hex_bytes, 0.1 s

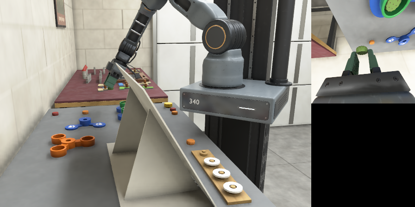R -218 238 1296, -48 86 -15, 31 1 -95, 27. Base. Camera 360, 0 25 97, 100 1 0

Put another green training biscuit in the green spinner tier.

8A18E372D7CF8017B5BC7800800800
